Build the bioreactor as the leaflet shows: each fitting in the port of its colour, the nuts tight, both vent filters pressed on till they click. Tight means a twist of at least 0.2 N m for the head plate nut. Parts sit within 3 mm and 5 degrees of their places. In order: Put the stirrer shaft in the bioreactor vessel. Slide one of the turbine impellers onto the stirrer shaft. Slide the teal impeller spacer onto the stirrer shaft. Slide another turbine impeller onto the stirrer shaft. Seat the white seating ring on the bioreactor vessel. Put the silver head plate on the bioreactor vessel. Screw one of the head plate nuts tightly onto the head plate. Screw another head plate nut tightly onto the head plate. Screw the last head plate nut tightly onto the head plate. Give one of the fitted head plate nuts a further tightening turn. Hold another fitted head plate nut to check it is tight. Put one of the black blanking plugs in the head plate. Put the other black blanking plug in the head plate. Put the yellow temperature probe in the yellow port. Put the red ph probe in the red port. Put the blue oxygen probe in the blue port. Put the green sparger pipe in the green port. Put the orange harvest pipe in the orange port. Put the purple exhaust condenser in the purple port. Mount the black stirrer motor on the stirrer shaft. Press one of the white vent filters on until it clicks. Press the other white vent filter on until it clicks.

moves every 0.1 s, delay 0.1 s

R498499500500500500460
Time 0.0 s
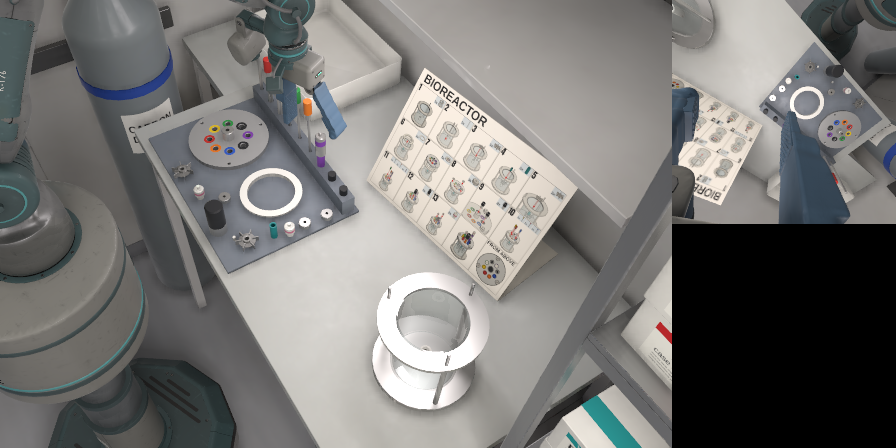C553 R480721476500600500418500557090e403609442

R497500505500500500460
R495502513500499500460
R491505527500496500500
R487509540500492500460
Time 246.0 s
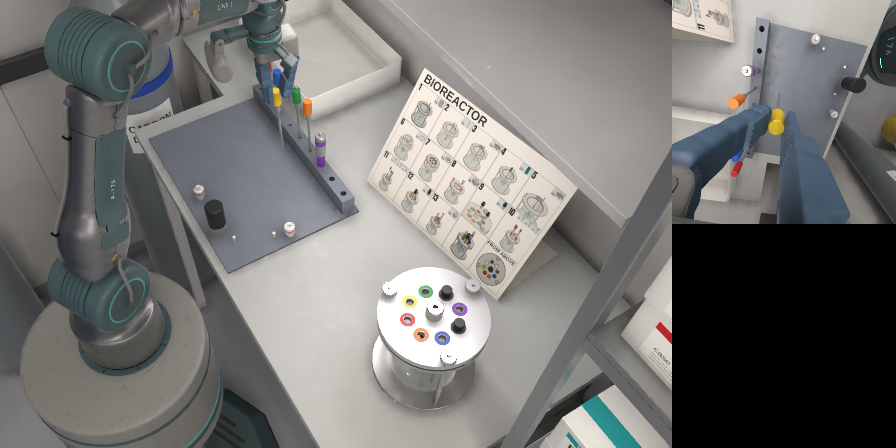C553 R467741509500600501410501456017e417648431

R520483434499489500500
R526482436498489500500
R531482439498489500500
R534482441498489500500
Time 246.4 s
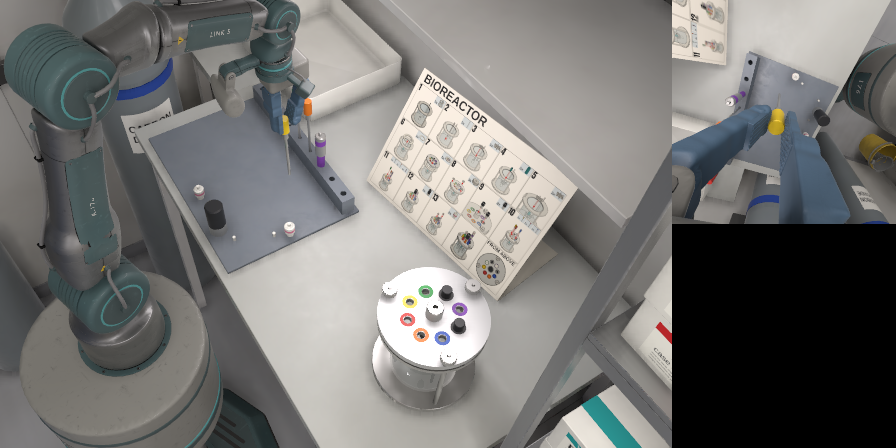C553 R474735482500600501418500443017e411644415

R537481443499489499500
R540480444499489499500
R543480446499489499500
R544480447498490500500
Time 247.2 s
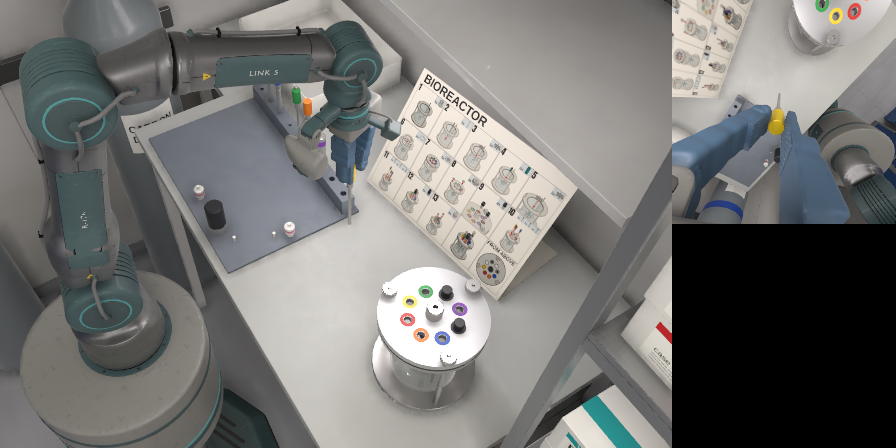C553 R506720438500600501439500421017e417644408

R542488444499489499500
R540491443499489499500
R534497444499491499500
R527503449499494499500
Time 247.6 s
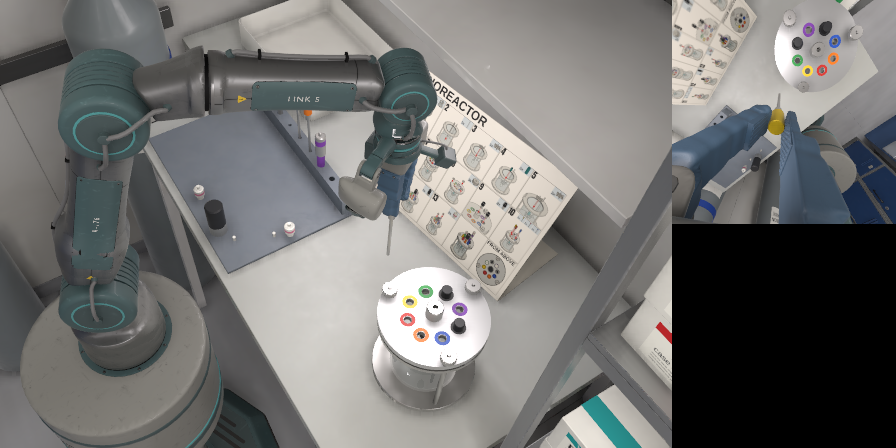C553 R522715416500600501452501412017e428646405

R516508461499497499500
R507509474
R501505488
R499501496
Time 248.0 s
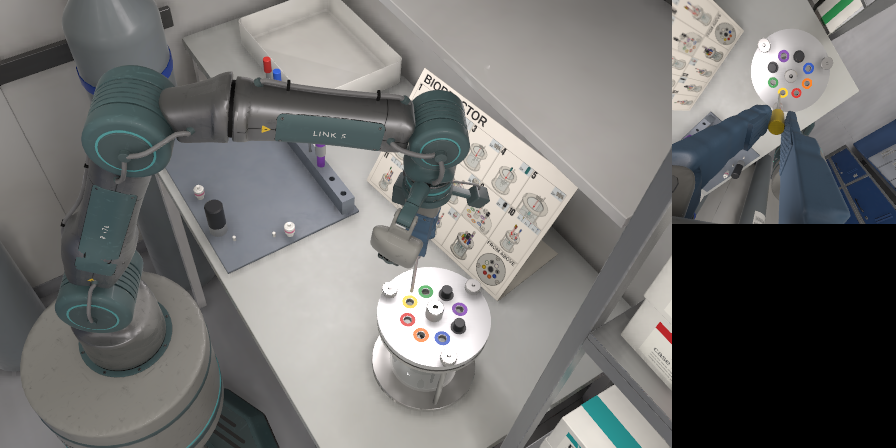C553 R530718400500600500457500410017e435649401

hold
hold
R499499499
hold
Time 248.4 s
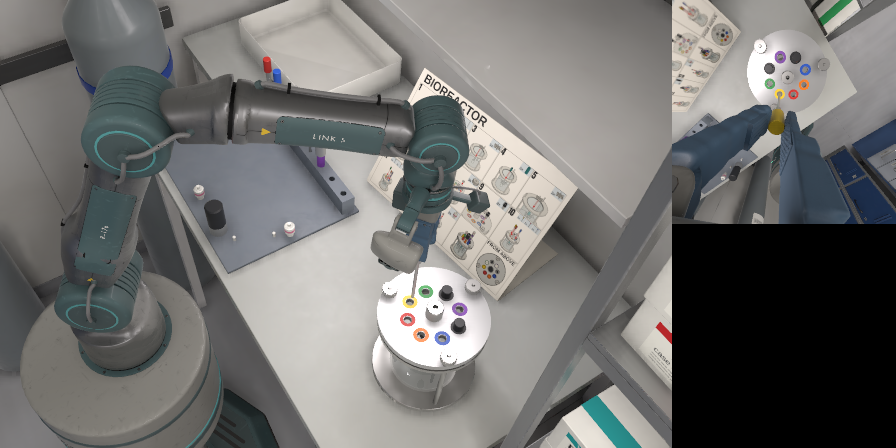C553 R530718399500600500457500410017e435649401

R498499499
R497499500
hold
hold
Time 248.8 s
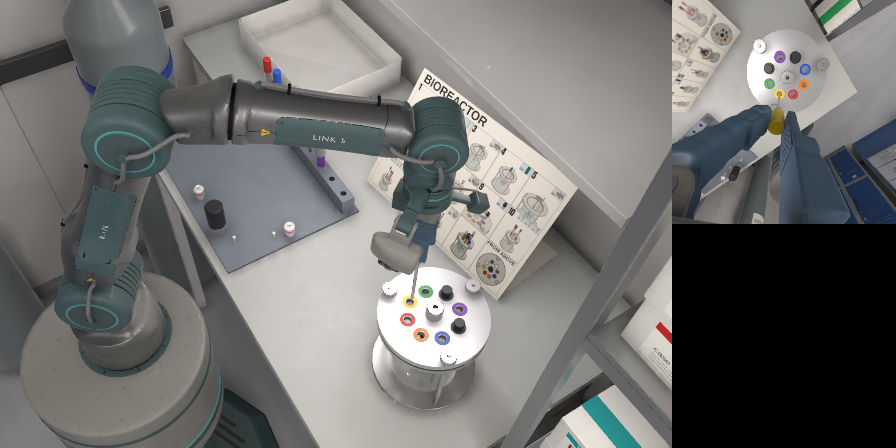C553 R530719399500600500457500410017e435649401

hold
R499505500500500501500
R498511501499500502500
R498513501
R498511501
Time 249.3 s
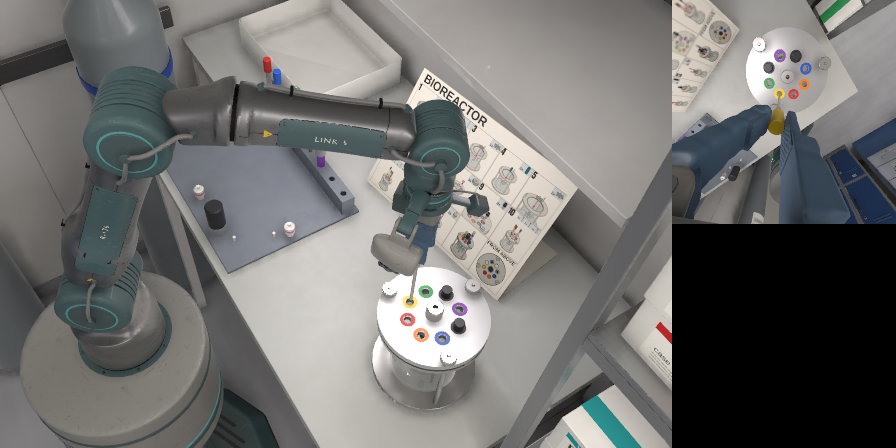C553 R530721399499600499457499410017e436649401

R498513500
R499517499
R499524500
R498530500
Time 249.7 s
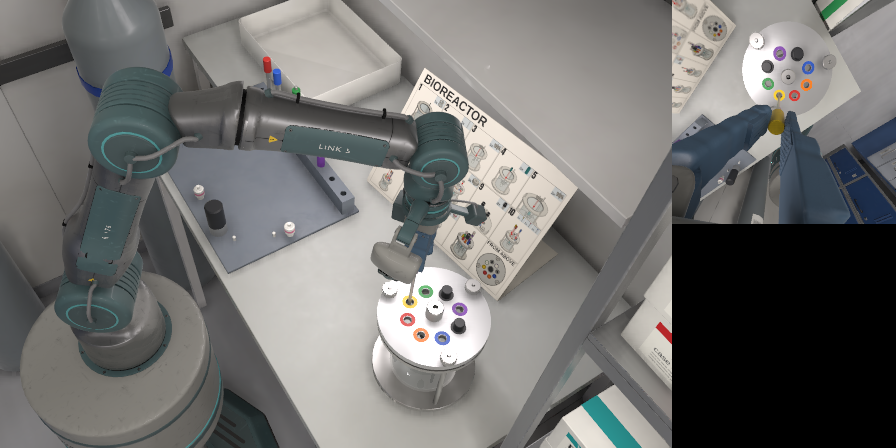C553 R530727399498600499457498410017e437649401

R498535500
R498535500
R499533500
R499528500
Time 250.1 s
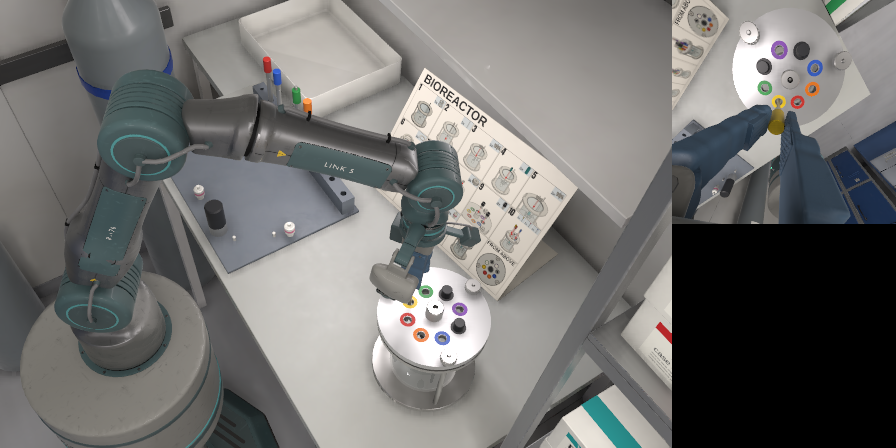C553 R530741399498600499457498410017e440651401

R498524500
R498520500
R498514500
R499510500
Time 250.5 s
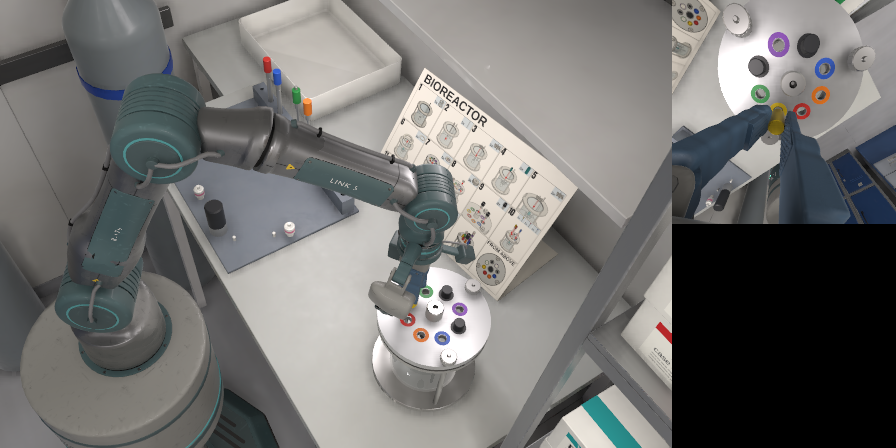C553 R530752400498600499457498410017e443652401

hold
R499501500
hold
hold
R498499500500500500510
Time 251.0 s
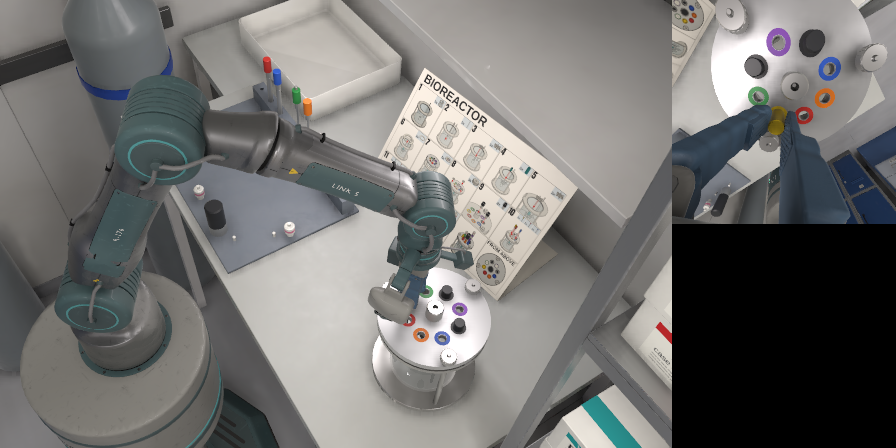C553 R530755400498600499457498410017e444652401

R498499500500500500507
hold
hold
R499493499
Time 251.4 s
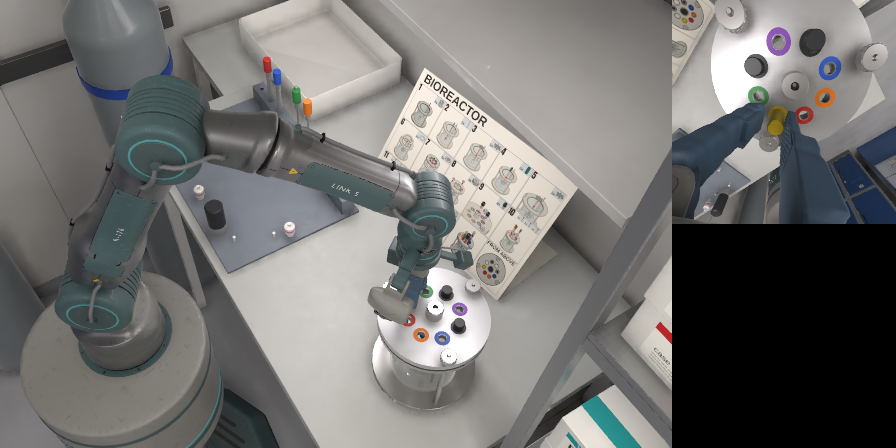C553 R530755400498600499457498410024e444652401

R498483498
R496474502
R492471511
R486474527500501500500
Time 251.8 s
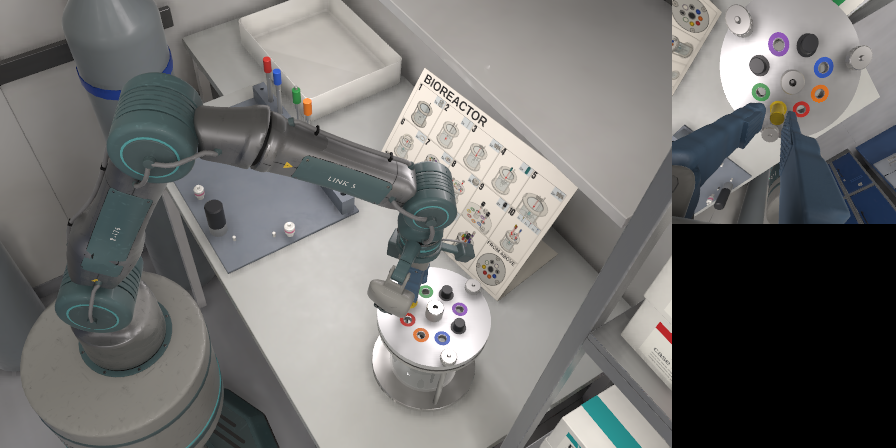C553 R530748400499600499457498410024e442651401

R479482544500503500500
R472490557500505500500
R469497563501507500500
R468500565501507500500
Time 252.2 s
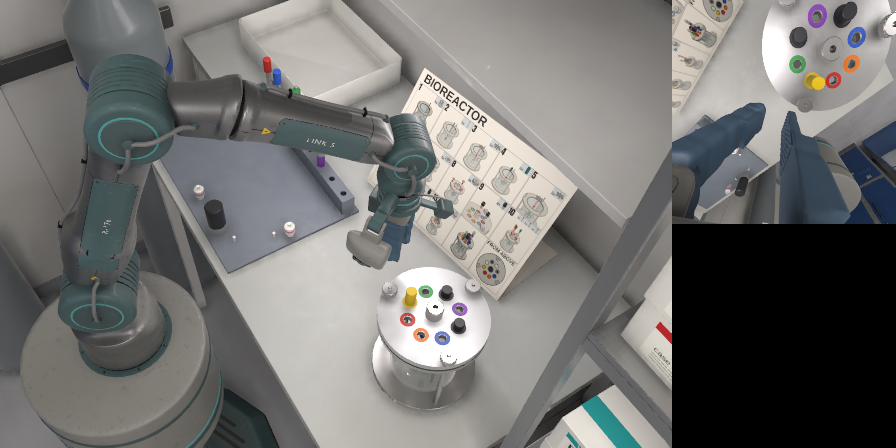C553 R521742419499600498453498412024e434648406

R468503566501507500500
R468503566501508500500
R468503566501508500500
R468502566501508500500
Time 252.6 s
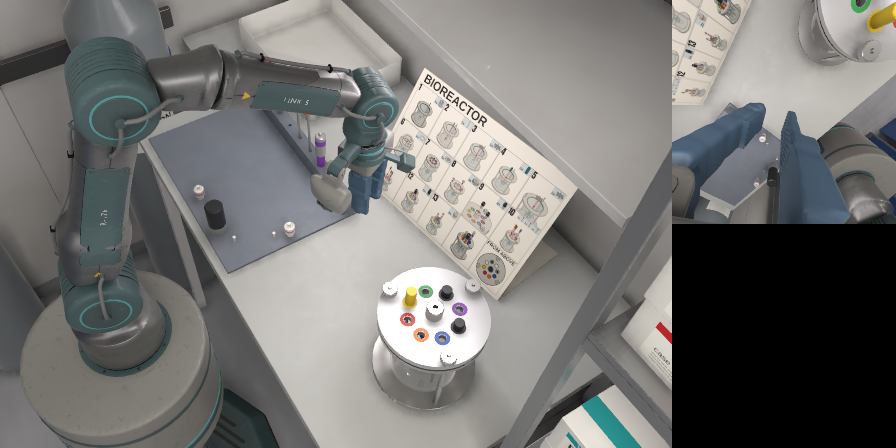C553 R509744445499600498444498418024e427647412

R468501566501507500500
R469500566502507500500
R469498567502507500500
R469497567502508500500
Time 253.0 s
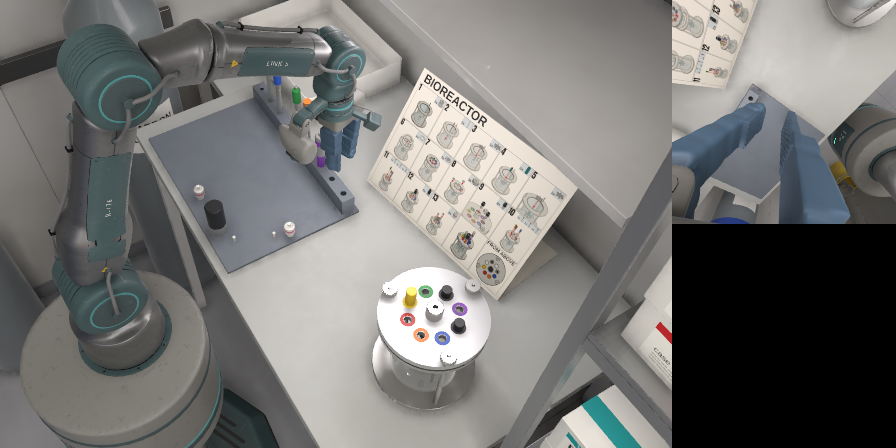C553 R497744472499600499436499424024e425647420

R469497567501508500500
R470499567501508500500
R470502567501507500500
R470505567502507500500
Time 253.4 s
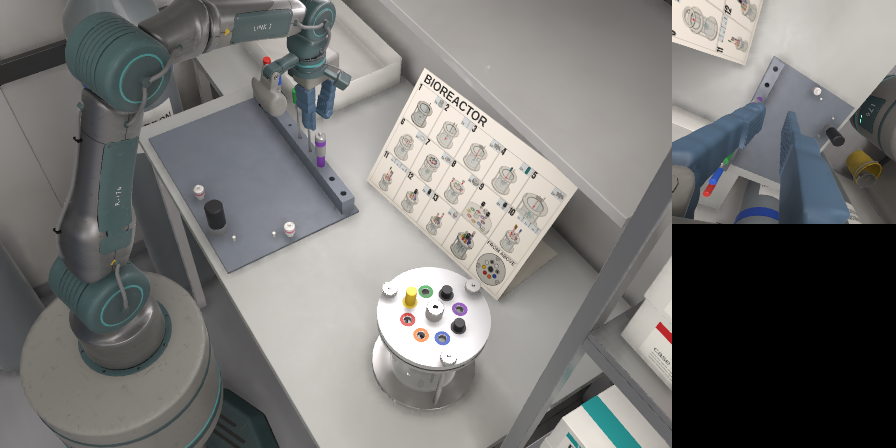C553 R485744499500600499427499431024e425650430

R470508566502507500500
R471510566502508500500
R471512566501508500500
R471513566501508500500
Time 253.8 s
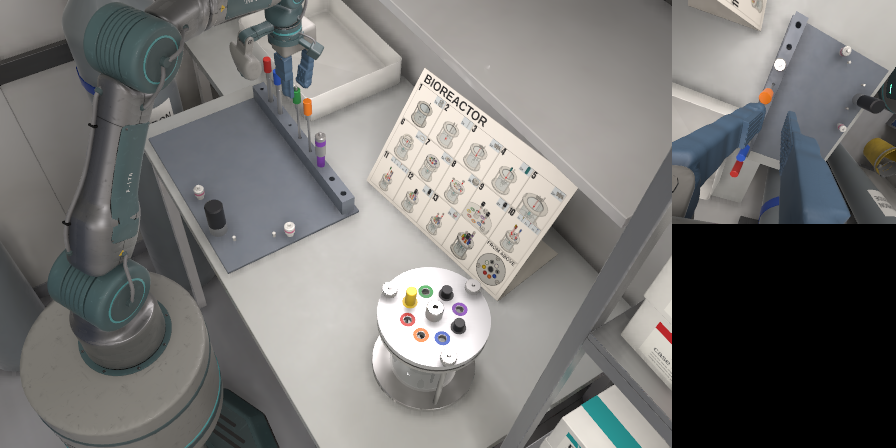C553 R474747526500600499421500439024e426656446

R471513566501507500500
R472513564502507500500
R474513559502505500500
R479512548501503500500
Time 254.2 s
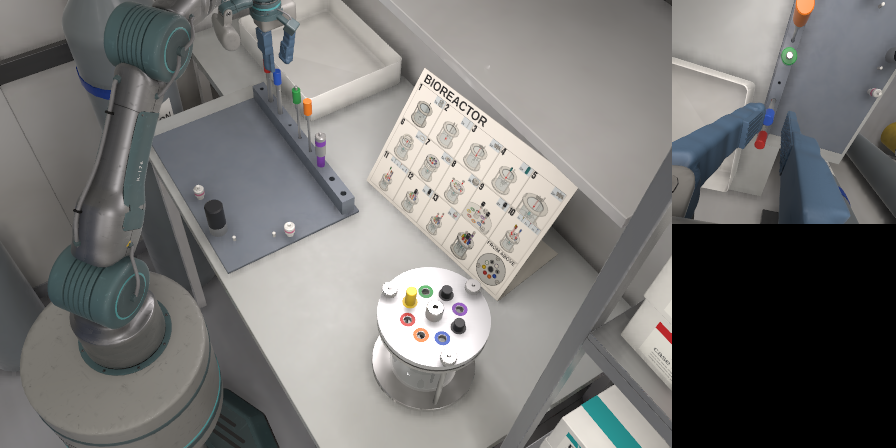C553 R463752552500600499415500447024e426668464

R485509534501502500500
R492505520
hold
hold
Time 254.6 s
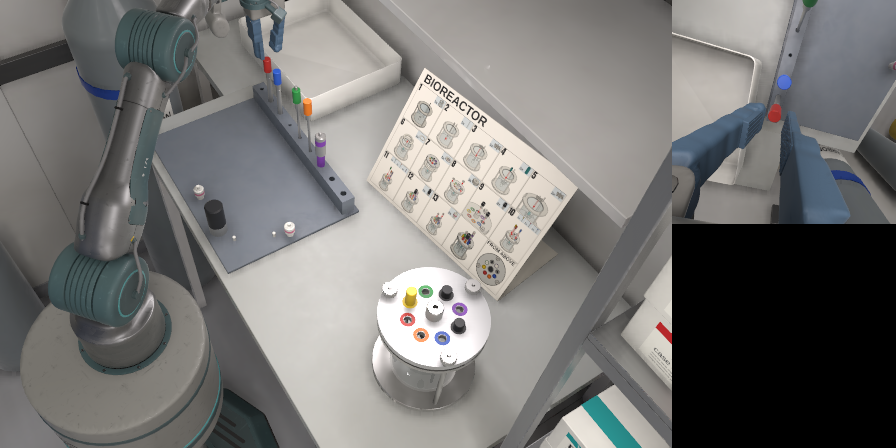C553 R457756565501600499414500449024e425679476

hold
R500499499
R500499499
R501499499
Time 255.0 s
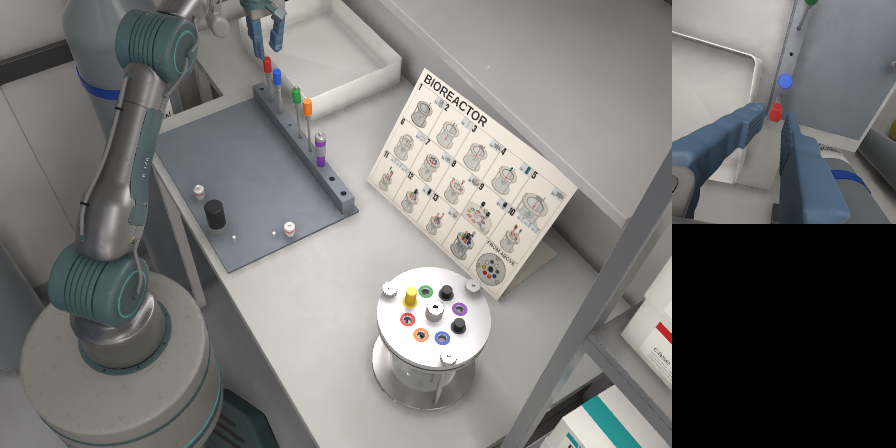C553 R457756565500600500414500449024e425680476

hold
hold
hold
R500504498
R500511497
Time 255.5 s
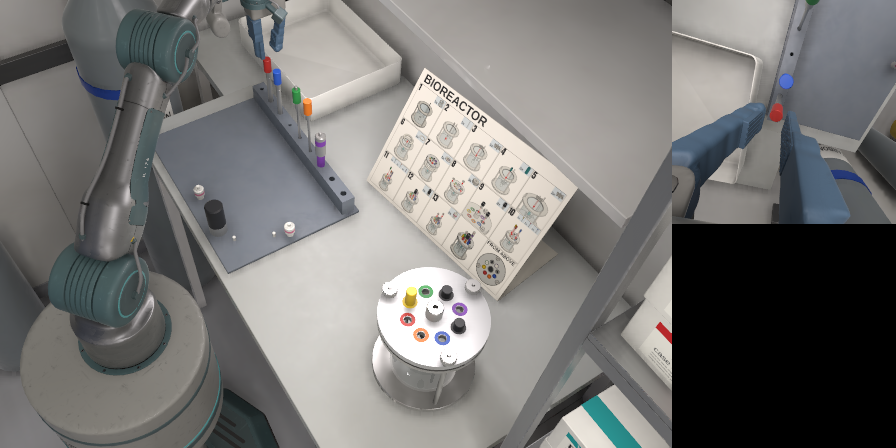C553 R457756566500600500414500449024e425680476

R501518497
R501520498
R500517498
R500512498
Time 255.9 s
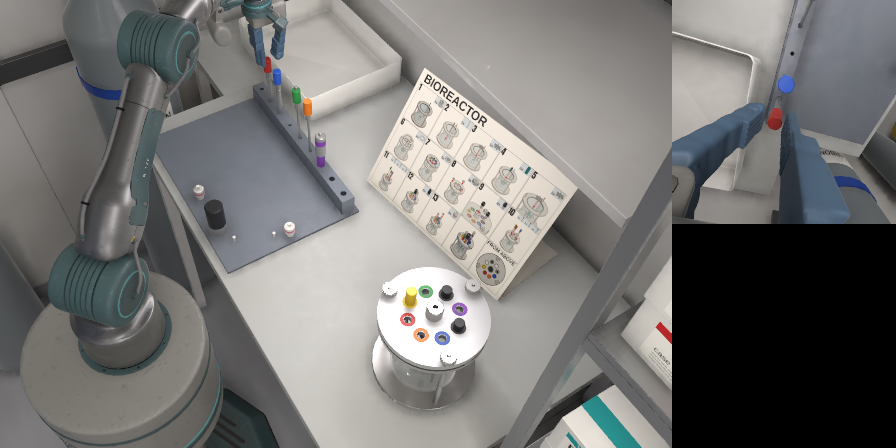C553 R458762565500600500414500449024e425681477

R500505498
hold
hold
hold
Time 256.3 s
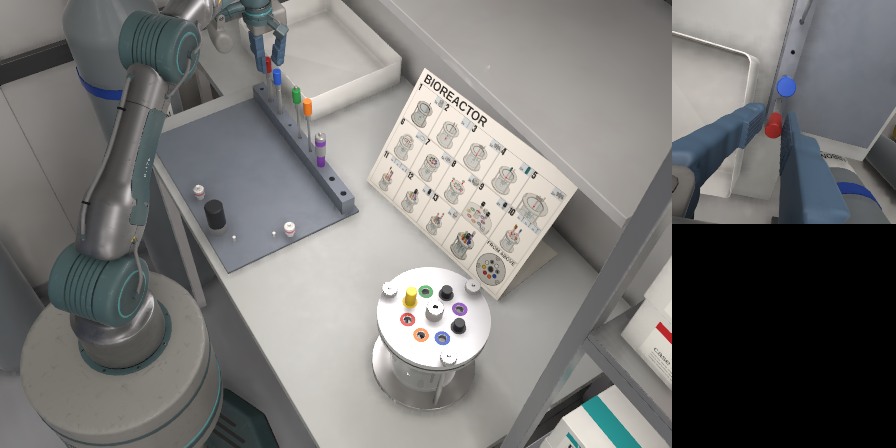C553 R457766565500600500414500449024e425681477

hold
hold
R500498498
hold
hold
hold
R500499498500500501484
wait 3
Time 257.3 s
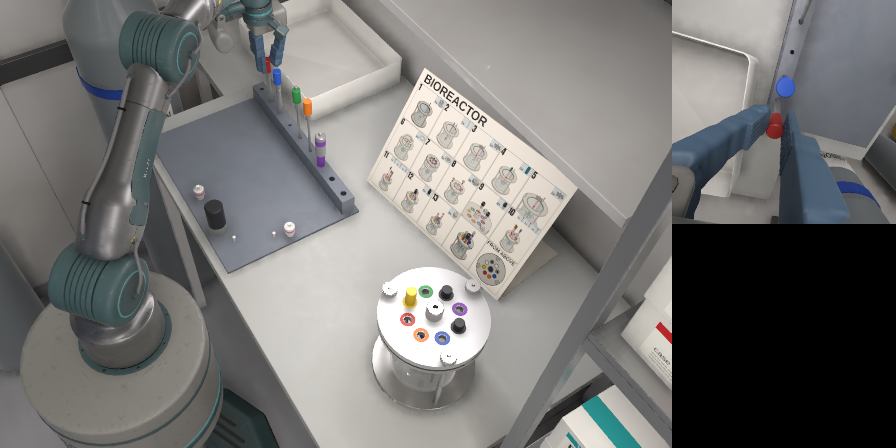C553 R457766565500600500414499449018e426681477

hold
hold
R500489499
R500479499
R500469498
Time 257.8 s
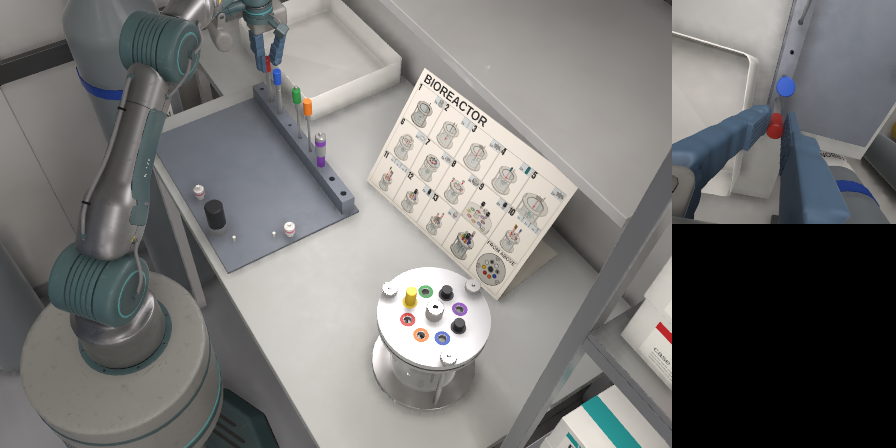C553 R457764565500600500414499449018e426681477

R500468497
R500473496
R500480491
R499485477500501500500
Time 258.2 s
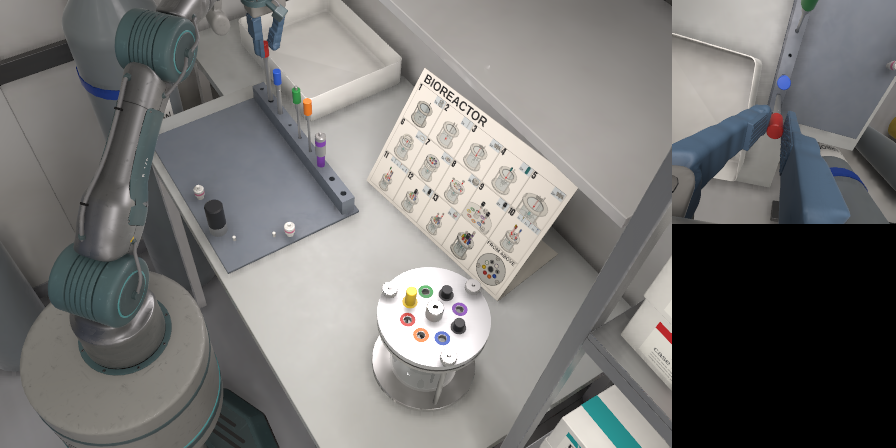C553 R457753564500600500414500449018e425679475

R498485461500503500500
R497482444501506500500
R497481434500509500500
R496481428500512500500
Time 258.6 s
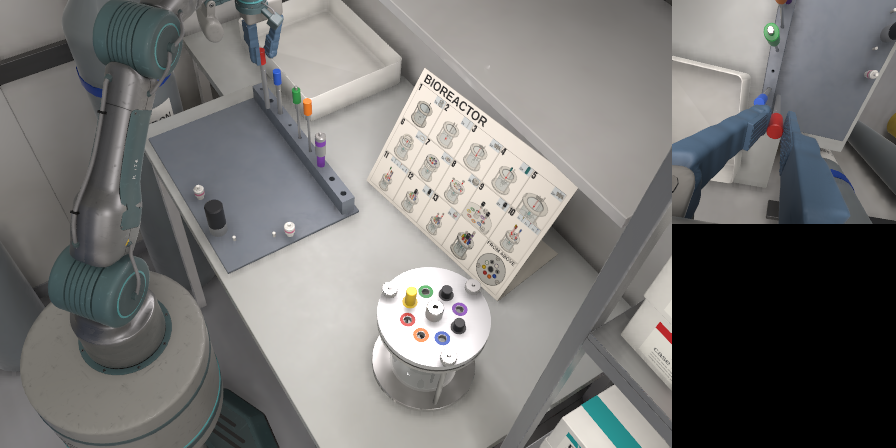C553 R456747548500600501411500454018e422666463

R496483428499514500500
R496483428499514500500
R498483428498514500500
R500483428499514501500
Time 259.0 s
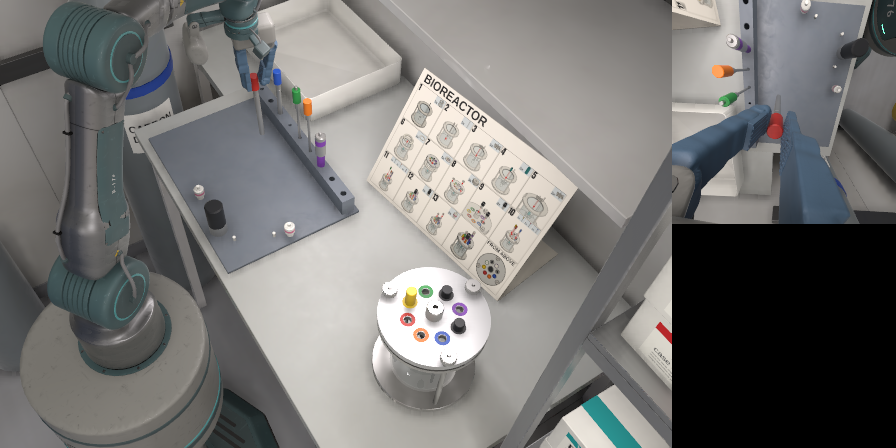C553 R454741519500600502404501472018e416651439

R503483428499514501500
R508482428499514500500
R513482429498514500500
R517482430498514500500
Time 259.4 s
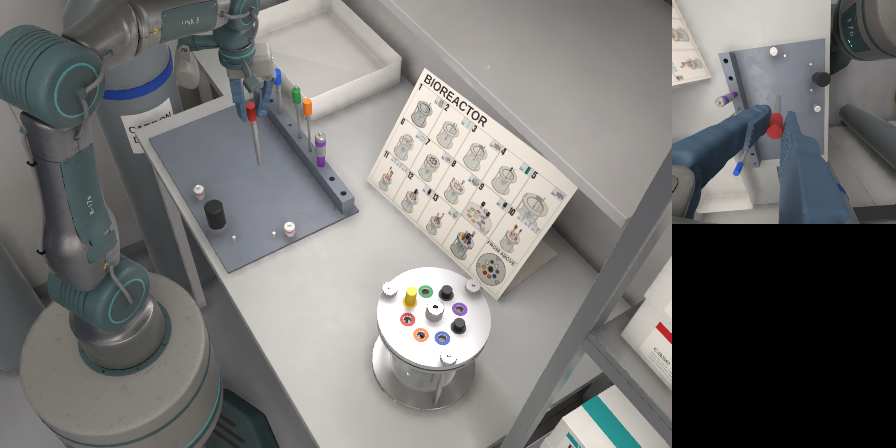C553 R456735491500600502400500491018e408643416

R521482432498514500500
R526481433499514500500
R530481434499514500500
R533482436498515499500
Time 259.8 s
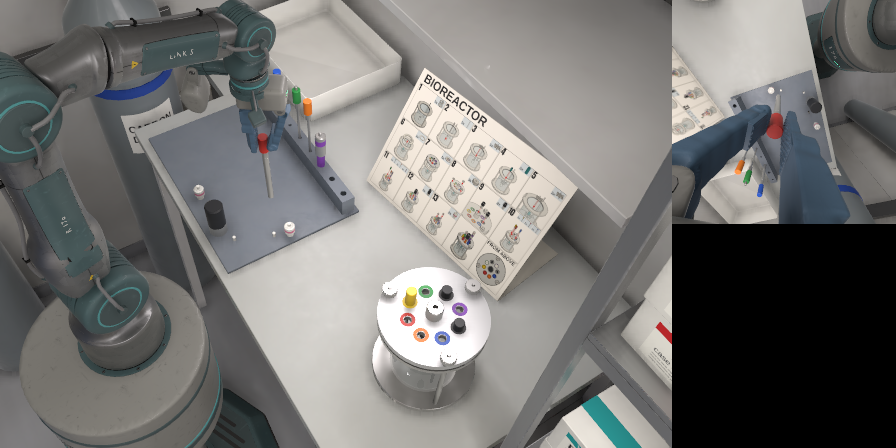C553 R465728463499600502401499510018e398642401

R536482438498515499500
R539482440498514499500
R542482441498514500500
R544482442498514499500
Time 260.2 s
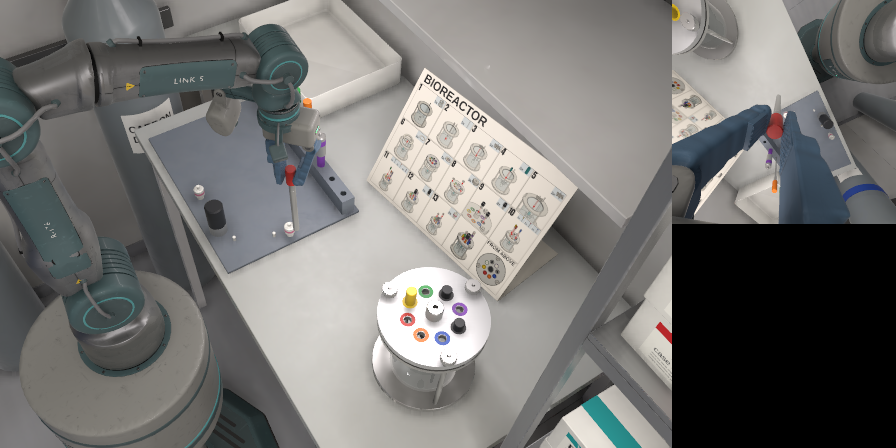C553 R479721439499600502405499530018e394642399

R546483443498514499500
R547484444498514499500
R549485445499514499500
R551487446499514499500
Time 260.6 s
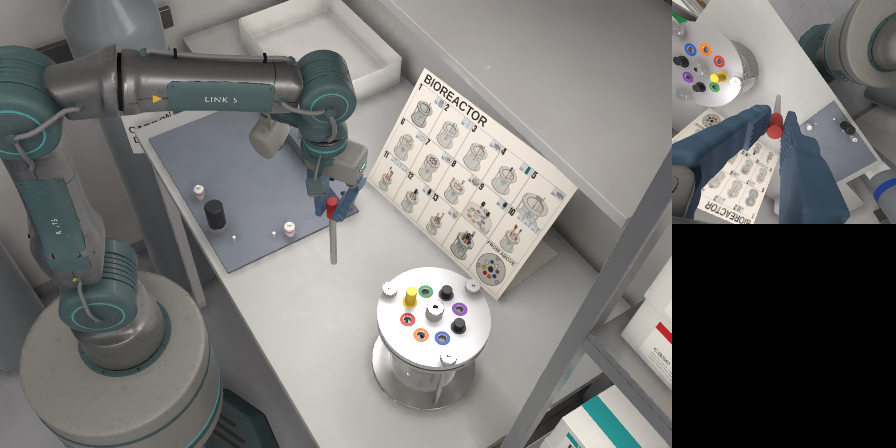C553 R497715417500600501412499548018e402642402

R552490447499513499500
R551496453498511500500
R549501462498508500500
R538506477499505499500
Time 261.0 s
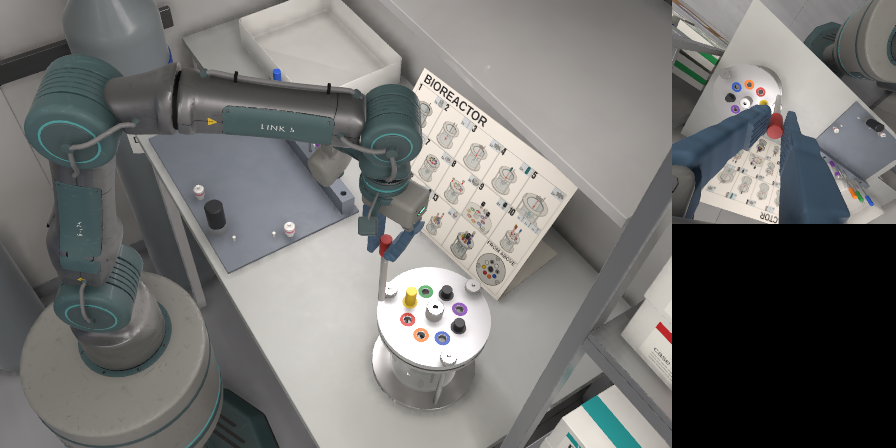C553 R517713397499600501421499562018e420644401

R526509491
R512506499
hold
hold
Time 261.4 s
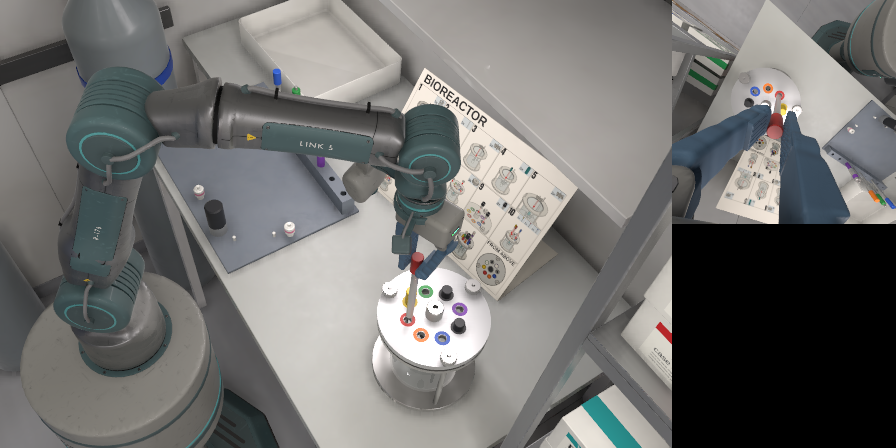C553 R527716393500600500423500564018e432647399

hold
hold
hold
R498499500
hold
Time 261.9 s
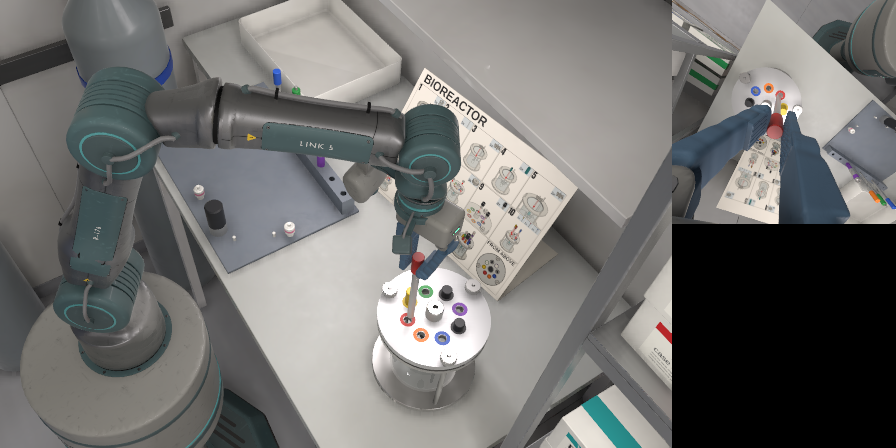C553 R527716393500600500423500564018e432648399

hold
R498498500
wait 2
R498505500500500501500
R499512500501500502500
R499515500
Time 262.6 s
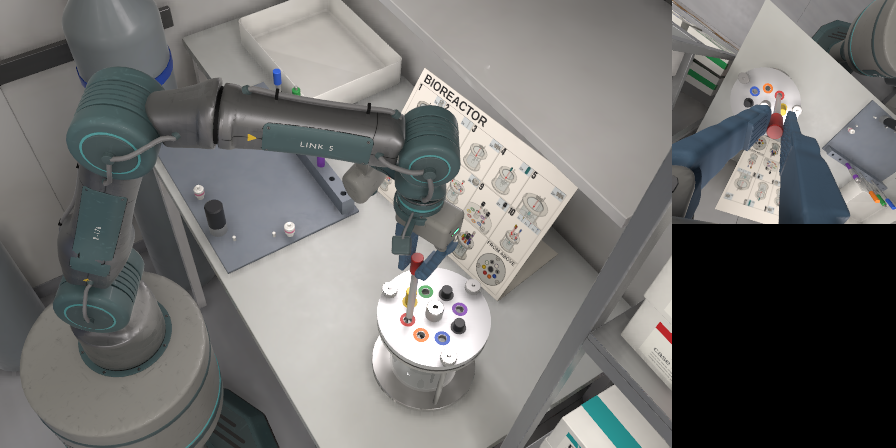C553 R527717393499600500423499564018e432648400

R499513499
R498514499
R498519500
R498527500
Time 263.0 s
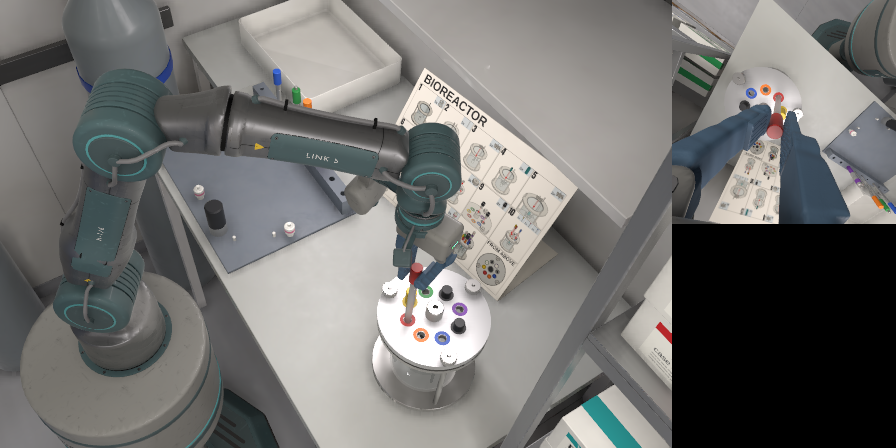C553 R527724393498600501423498564018e434648399

R498533500
R498536500
R499537500
R499535500
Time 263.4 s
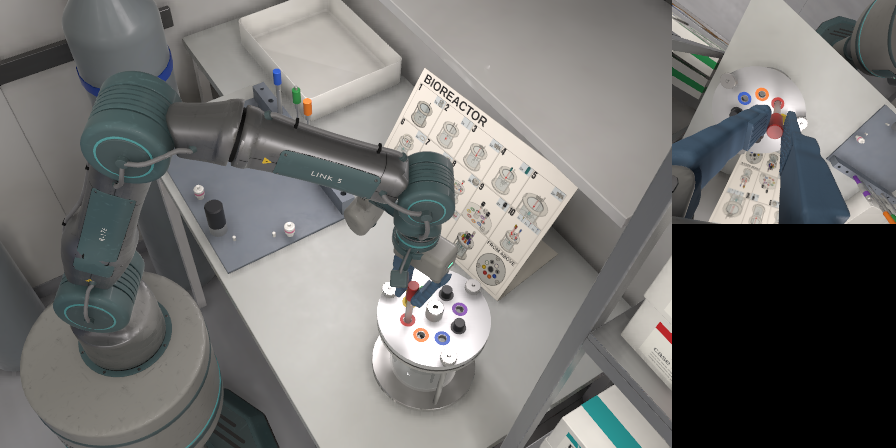C553 R527738393498600501423498564018e436649399

R498531500
R498525500
R498520500
R498515500
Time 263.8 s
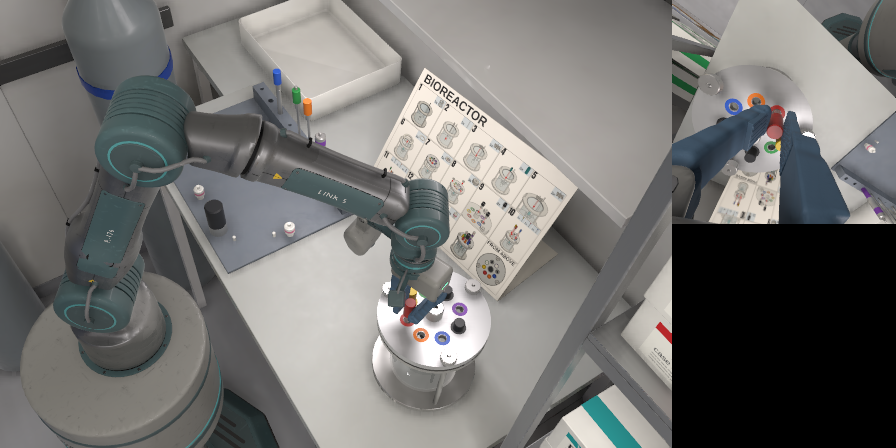C553 R527751393498600501423498564018e439650399

R498510500
R499505500
hold
hold
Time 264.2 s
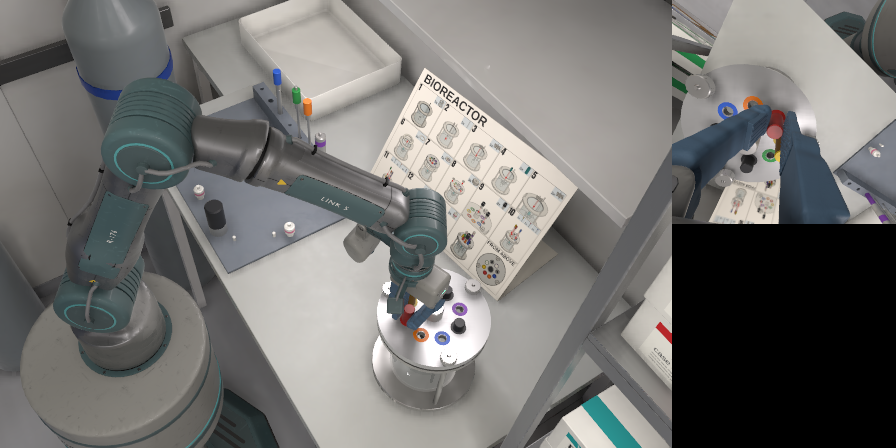C553 R527755393498600501423498564018e441651399

hold
R498499500500500500510
hold
hold
hold
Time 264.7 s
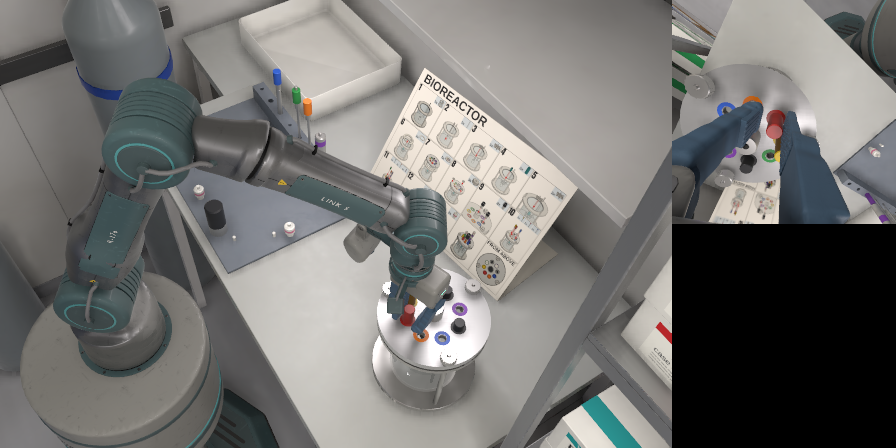C553 R527755393498600501423498564028e441651399

R498493500
R498483500
R496474504
R494470512
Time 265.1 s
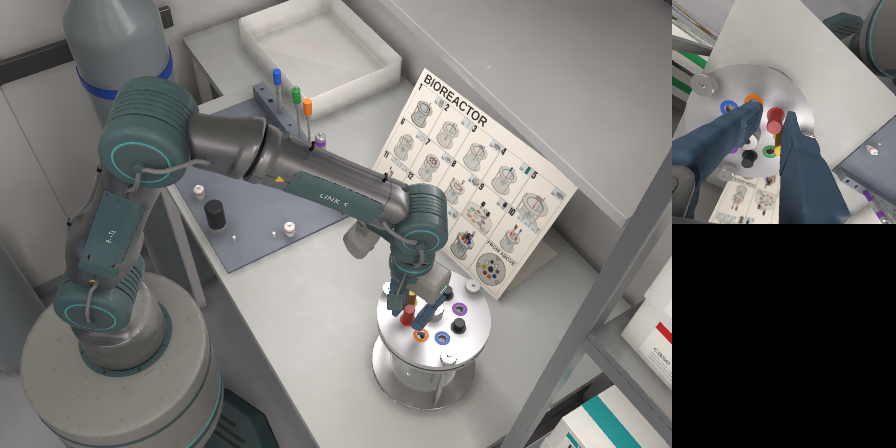C553 R527751393498600501423498564028e440651399

R488474527
R481482544
R475490558500499500500
R472495564
